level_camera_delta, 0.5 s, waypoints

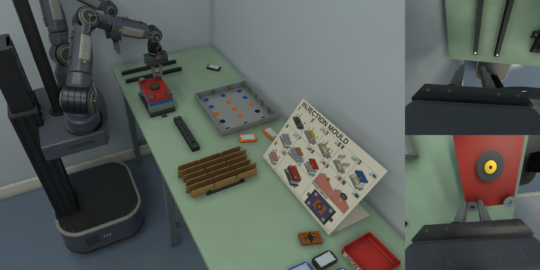R -231 942 1496, 0 100 0, -92 0 -38, 25. L -467 902 1687, 0 100 0, 42 0 -91, 37. Base. Camera 1058, 0 67 74, 100 0 0

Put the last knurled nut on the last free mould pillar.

R500501499500500500512 L500500500 B500500500
